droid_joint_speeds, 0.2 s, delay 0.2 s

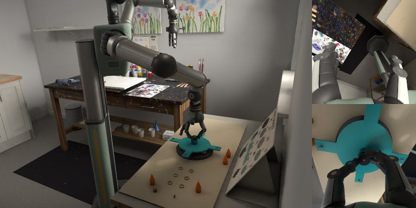R joints 75 50 -103 100 -68 -14 -27, 467 -297 896, -1 -1 -100, -97 25 1, 23, tips 0 -20 144, 23 11 144, 0 21 146, -23 78 145. L joints -8 134 17 114 -74 42 -140, 426 387 1311, 0 0 -100, 0 -100 0, 126, tips 0 76 145, 23 -74 147, 0 -74 147, -23 -74 147. Torso joints 879. Base. Camera 267 -1434 1491, 0 94 -33, 100 -2 -5

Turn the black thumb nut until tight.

[-0.02, -0.02, 0.06, -0.06, -0.05, 0.03, 1.60, 0.93, 0.000, 0.000, 0.000, 0.000, 0.000, 0.000, 0.000, 0.000, 0.000, 0.000, 0.000, 0.000, 0.00, 0.01, 0.00, -0.01, 0.00, 0.01, -0.01, 0.00, 0.000, 0.000, 0.000, 0.000, 0.000, 0.000, 0.000, 0.000, 0.000, 0.000, 0.000, 0.000, -0.004, 0.000, 0.000, 0.00]
